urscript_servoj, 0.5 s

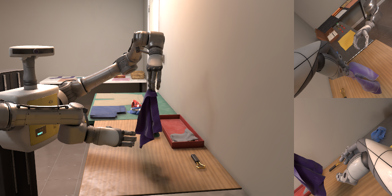R joints 90 81 -84 126 -154 24 -20, 607 -110 200, 22 92 -33, 97 -23 0, 34, tips 14 26 134, 25 76 135, 7 76 135, -12 76 131. L joints 107 53 -62 82 120 -79 -12, 652 75 366, -1 2 -100, -30 95 2, 0, tips 17 -41 136, 24 -52 135, 9 -53 137, -11 -51 131. Torso joints 557. Base. Camera 997 -1060 571, -30 93 -21, 95 31 1
servoj([1.5792, 1.4151, -1.4689, 2.1978, -2.6939, 0.4155, -0.3552]) # right
rq_move(172) # right
set_thumb([0.014, 0.026, 0.134]) # right
set_index([0.025, 0.076, 0.135]) # right
set_middle([0.007, 0.076, 0.135]) # right
set_ring([-0.012, 0.076, 0.131]) # right
servoj([1.8683, 0.9273, -1.0862, 1.4368, 2.0951, -1.3798, -0.2130]) # left
rq_move(255) # left
set_thumb([0.017, -0.041, 0.136]) # left
set_index([0.024, -0.052, 0.135]) # left
set_middle([0.009, -0.053, 0.137]) # left
set_ring([-0.011, -0.051, 0.131]) # left
set_torso([0.557])
set_base([0.000, 0.000, 0.0000])

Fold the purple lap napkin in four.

servoj([1.5296, 1.4085, -1.4429, 2.1372, -2.6553, 0.2863, -0.4407]) # right
set_thumb([0.014, 0.025, 0.134]) # right
servoj([1.8340, 0.8454, -0.9900, 1.2676, 2.2200, -1.5668, -0.5814]) # left
set_thumb([0.022, -0.077, 0.119]) # left
set_index([0.020, -0.036, 0.128]) # left
set_middle([0.006, -0.042, 0.131]) # left
set_base([0.000, 0.000, -0.0004])
